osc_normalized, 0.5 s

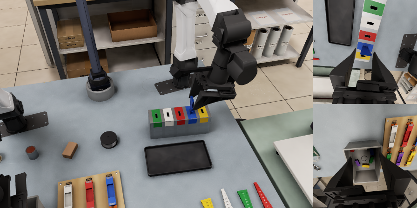R 399 -294 119, -4 4 -100, 2 100 4, 75. L 280 233 131, -3 -18 -98, -97 23 -1, 48. Camera 804 -86 728, -66 25 -71, 36 93 0

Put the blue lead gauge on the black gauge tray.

[0.000, 0.000, 0.000, 0.000, 0.000, 0.000, -1.00, -0.011, 0.000, -0.004, 0.003, 0.019, 0.002, 0.56]
